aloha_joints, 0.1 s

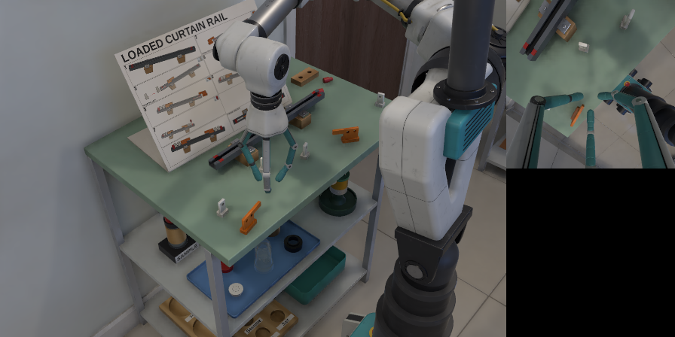R joints 111 17 -101 115 -80 78 90, 356 58 75, 0 0 -100, -99 -11 0, 34, tips 0 -23 199, 20 12 199, -21 12 199. Torso joints 258. Camera -194 716 864, 50 -56 -66, -77 -64 -4
[1.942, 0.300, -1.757, 2.015, -1.402, 1.369, 1.568, 0.19, 0.000, -0.023, 0.199, 0.020, 0.012, 0.199, -0.021, 0.012, 0.199, 0.258]

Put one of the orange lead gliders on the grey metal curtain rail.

[1.952, 0.195, -1.731, 1.940, -1.371, 1.386, 1.589, 0.15, 0.000, -0.023, 0.200, 0.021, 0.012, 0.199, -0.021, 0.012, 0.200, 0.258]
